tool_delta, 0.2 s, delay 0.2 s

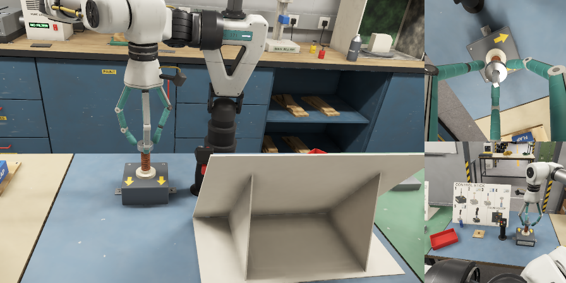R -127 384 672, 0 100 1, -71 1 -70, 42, tips 0 -27 199, 24 14 199, -24 15 200. Base. Camera 526, 4 48 88, 100 -8 0

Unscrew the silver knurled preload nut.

R501500500500501627503t500498501i501501500m500500500 B500500500
